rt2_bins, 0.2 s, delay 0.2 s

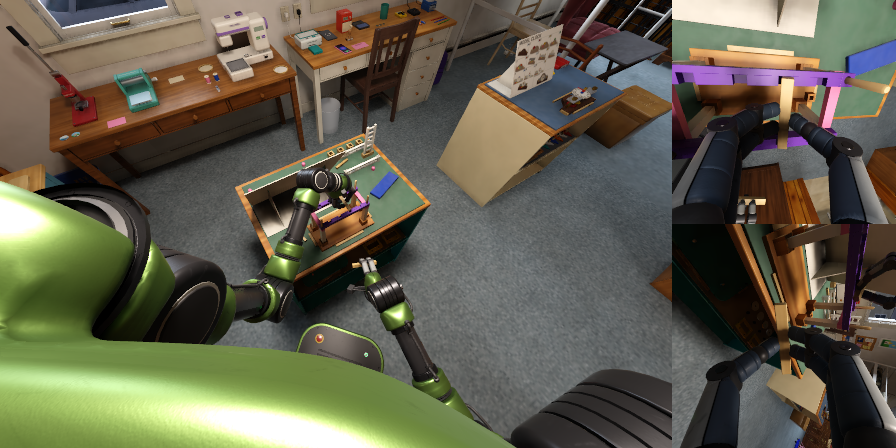R 392 5 139, 73 37 -57, 51 26 82, 7, tips 0 -13 145, 12 12 147, -12 12 147. L 598 144 194, 19 -12 -97, 70 -67 22, 7, tips 0 13 145, 12 -12 146, -12 -11 146. Base. Camera 96 20 934, 47 15 -87, 30 -96 0

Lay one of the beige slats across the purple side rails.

0 128 128 128 128 128 128 255 128 128 128 128 128 128 128 128 128 127 129 127 125 131 128 255 128 128 128 128 128 128 128 128 128 128 128 128
